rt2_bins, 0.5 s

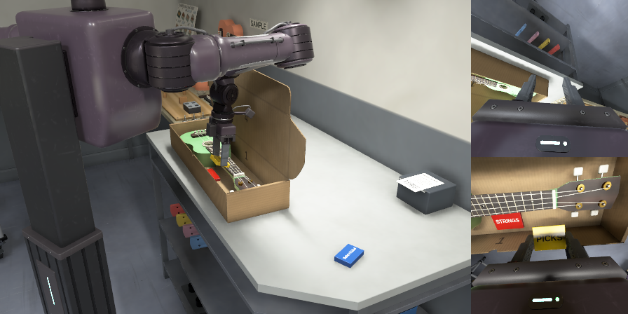R 403 -50 128, -9 5 -99, -49 -87 0, 59. L 348 363 173, 47 0 -88, -1 100 0, 50. Base. Camera -515 -849 683, 71 57 -41, 62 -79 -2

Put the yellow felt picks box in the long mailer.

0 131 136 62 128 128 128 126 128 128 128 128 128 128 139 128 128 128
